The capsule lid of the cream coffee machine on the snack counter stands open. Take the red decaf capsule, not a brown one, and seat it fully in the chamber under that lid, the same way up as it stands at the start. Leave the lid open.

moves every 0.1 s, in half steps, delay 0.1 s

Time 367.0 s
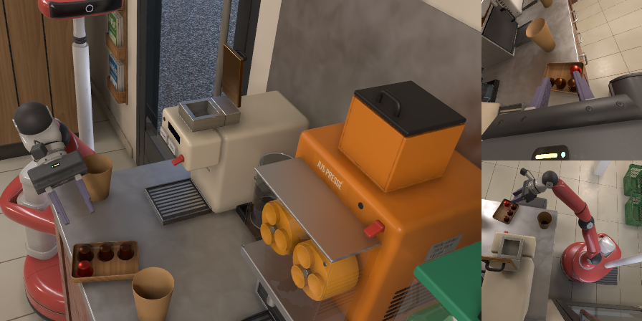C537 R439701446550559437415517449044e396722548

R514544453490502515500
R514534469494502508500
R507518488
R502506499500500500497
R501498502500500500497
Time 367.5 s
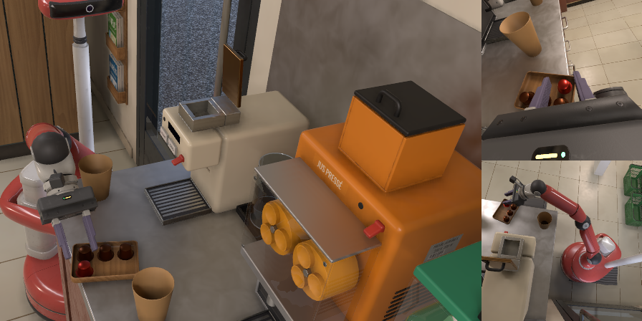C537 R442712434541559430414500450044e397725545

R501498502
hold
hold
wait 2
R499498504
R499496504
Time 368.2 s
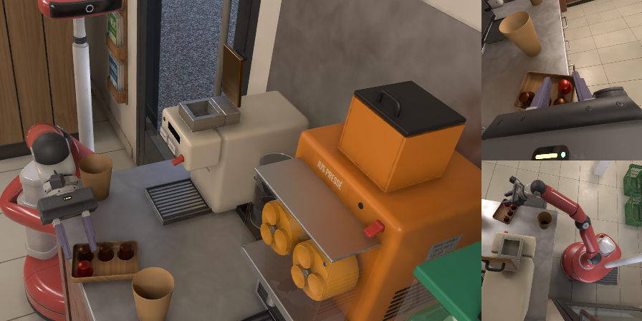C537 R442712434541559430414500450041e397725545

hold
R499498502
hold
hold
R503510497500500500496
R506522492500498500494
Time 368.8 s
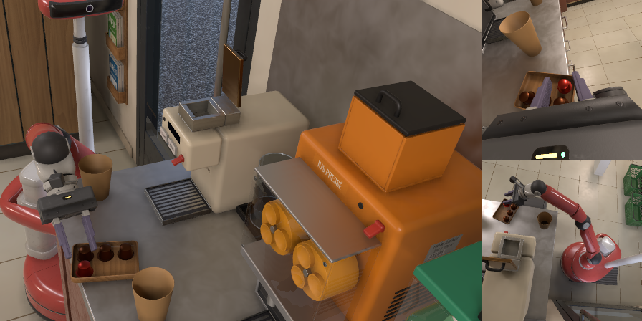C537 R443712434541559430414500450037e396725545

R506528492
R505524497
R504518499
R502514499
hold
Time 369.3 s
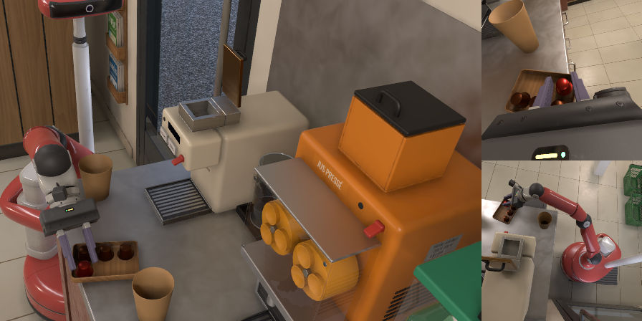C537 R444719432541559430414500449035e393725545

R501500502
hold
hold
R499498502500500500497
hold
R501498502500500500497
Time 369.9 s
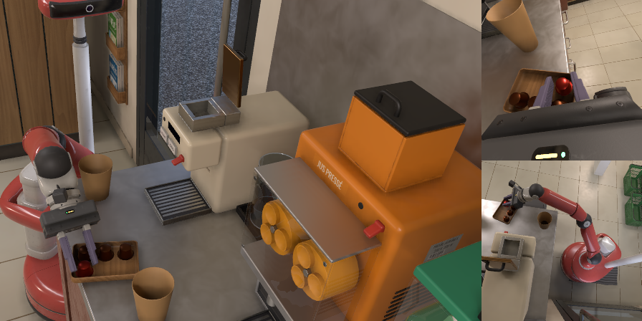C537 R444719432541559430414500449032e393725545

hold
R501498502500500500497
R499498502
R499498502500500500497
hold
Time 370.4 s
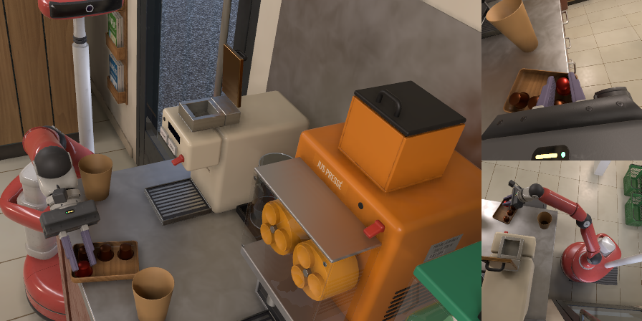C537 R444719432541559431414500449026e393725545

R501494502
R503478503499500498500
R505456509498500499500
R512434520493502498500
R520420530493502496500
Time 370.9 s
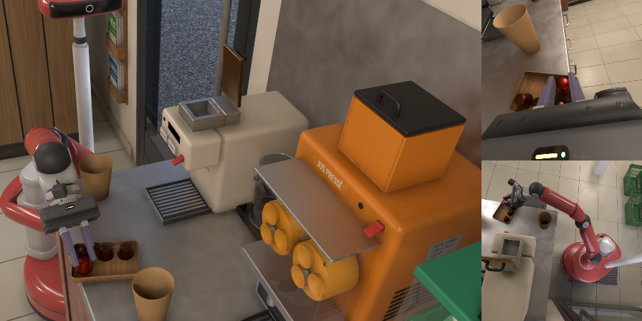C537 R445713433542558430414500449025e398725545

R529414540490502494500
R536414548488502495500
R538414556488502493500
R538418558488502493500
R539420560488502493500
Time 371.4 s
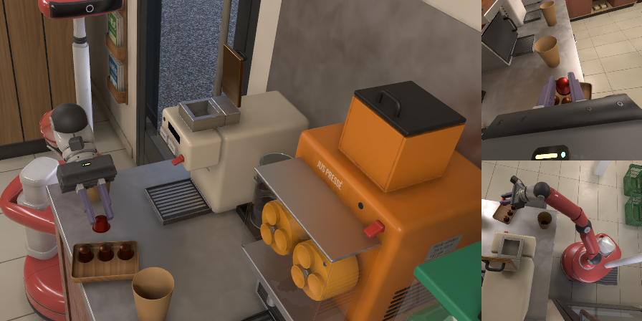C537 R454690445543548424413500451025e405718552

R539420562488502493500
R536420565488502493500
R534422565488502493500
R533422568488500493500
R531422568488500493500
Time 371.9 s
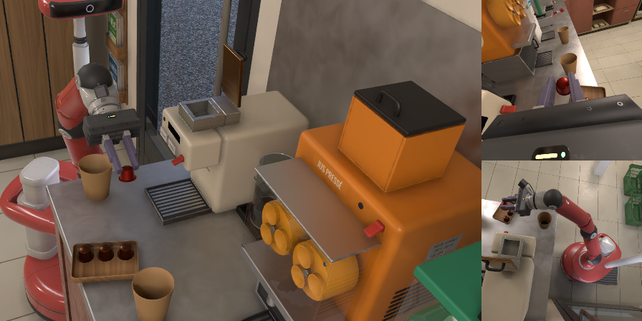C537 R464669462544536418412500453025e412712561

R531426570488502493500
R534428572488502493500
R541436576488500495500
R549448576491500496500
R560460577493502496500
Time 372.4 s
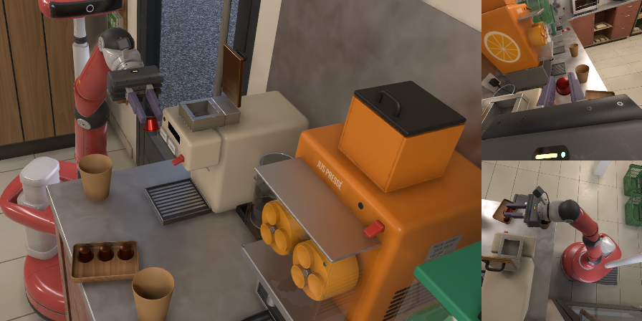C537 R474650481545525414412500453025e423709570

R568474575495502497500
R566488569496500499500
R562498560498500499500
R547502545
R540504533
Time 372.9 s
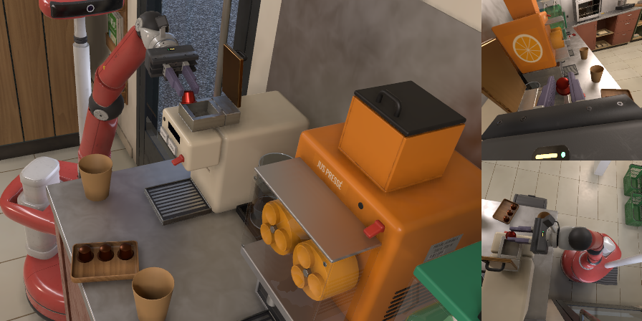C537 R492646500545521413411500454025e429707578

R521504515
hold
hold
hold
hold
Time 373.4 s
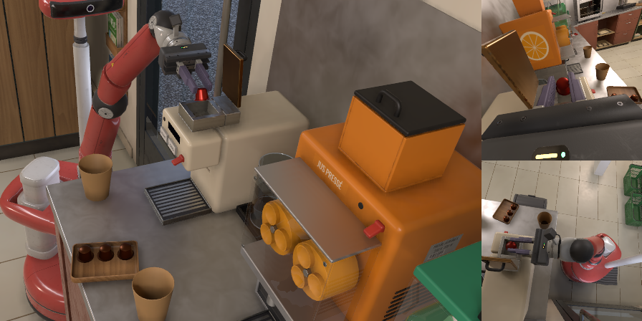C537 R496647502545521413411500454025e430707579

hold
hold
R496500499
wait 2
R498498501
hold
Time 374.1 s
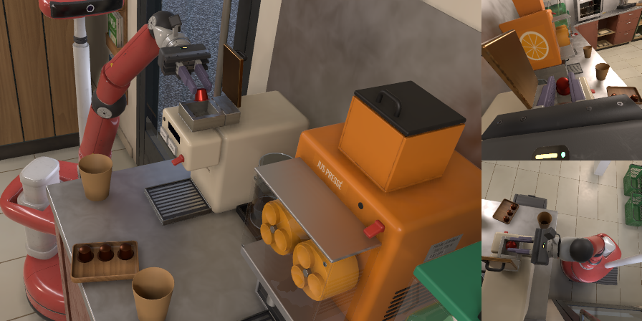C537 R496647502545521413411500454025e429707579

R501504496502500499500
R504514493504498501500
R506522490507498504500
R502526493510498506500
R501528496510498506500
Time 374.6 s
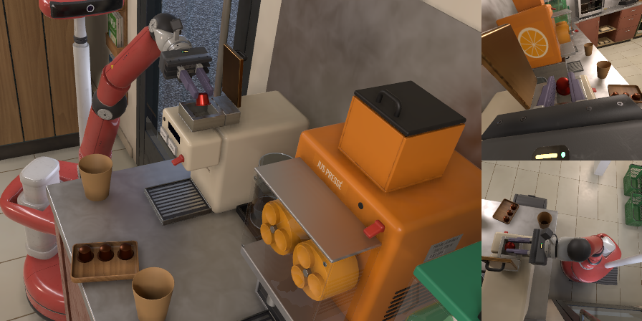C537 R497650500546525415412500453025e431708577

R496524499510500506500
R496520501510500506500
R501518502507500504500
R498514501505500503500
R496508501505500503500
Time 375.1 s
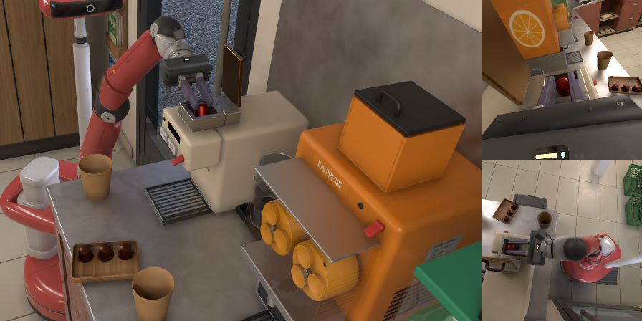C537 R498657500545534417412500452025e431709576

R498506501
hold
hold
hold
hold
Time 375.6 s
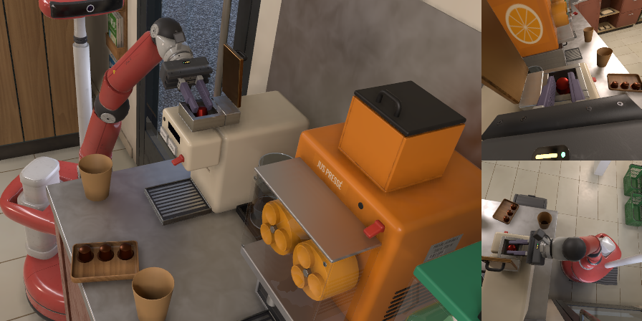C537 R498658500544536418412500452025e432709575

R498498501500500500506
hold
hold
hold
R495492503498500499500
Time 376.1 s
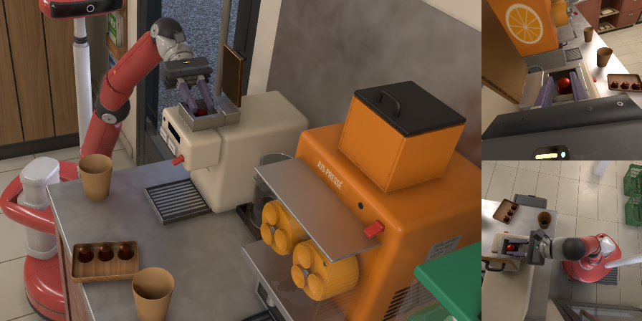C537 R498658500544536418412500452031e432709575

R494478508493500496500
R490464517488500493500
R484456527488500493500
R474458542492500494515e478484535
R468470558498500499500
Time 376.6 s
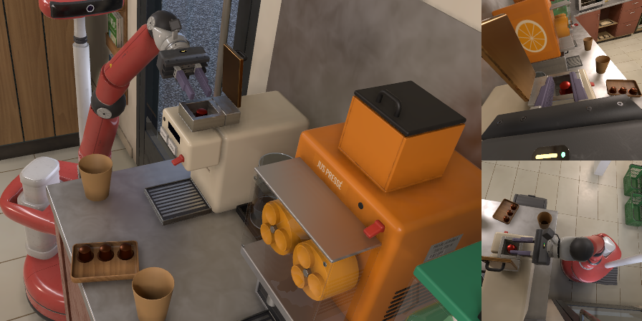C537 R495649506546527415412500452035e428706580

R461480564502500501523
R466490559505500503500
R472496549507500502508
R476498542507500502500
R482498526
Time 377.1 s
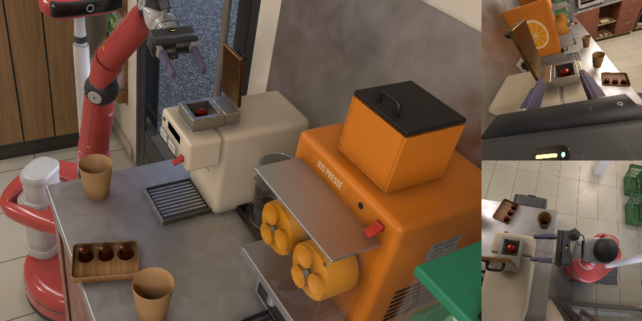C537 R487646521545531416412500453066e422703590

hold
R496500501
hold
hold
hold
